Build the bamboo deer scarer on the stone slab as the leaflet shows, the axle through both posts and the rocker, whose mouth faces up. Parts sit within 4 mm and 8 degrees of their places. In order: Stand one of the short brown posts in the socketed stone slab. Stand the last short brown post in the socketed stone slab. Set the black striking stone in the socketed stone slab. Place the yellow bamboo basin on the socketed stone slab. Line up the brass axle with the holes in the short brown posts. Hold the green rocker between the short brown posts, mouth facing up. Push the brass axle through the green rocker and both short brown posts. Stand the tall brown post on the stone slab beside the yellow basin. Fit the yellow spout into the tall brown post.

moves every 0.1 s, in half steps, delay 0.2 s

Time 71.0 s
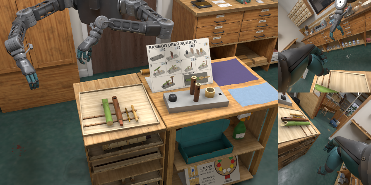C536 R353713567498600499562500422068t515505625i521588626m503589625r488589621e325661673 L427691585491599495570510570020t515471624i524437626m506436625r490460566e537661624

L566562464499516501500t501481494i499509497m500508496r500500497
L566562464497516503500t499502501i500498501m500499501r500500501
L566564464497516503500i501494502
L567564465499516504500
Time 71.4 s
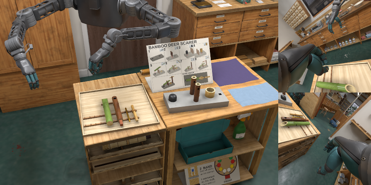C536 R353713567498600499562500422068t515505625i521588626m503589625r488589621e325661673 L441704577488599495578512561002t516460621i523444624m506442623r490460565e548663633

L566564464499516504500
L566564464497516503500
L565564465497518503500
L565564465497518503500
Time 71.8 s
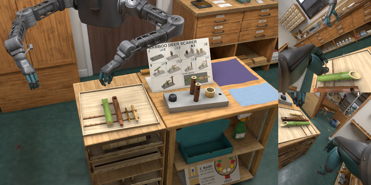C536 R353713567498600499562500422068t515505625i521588626m503589625r488589621e325661673 L455717570485599495584515552014t515468624i524438626m506439626r490460566e553664639

L563566464497518503500
L562566465496518504500
R500500500 L560566467496520504500
L559566468496520501500e480532486
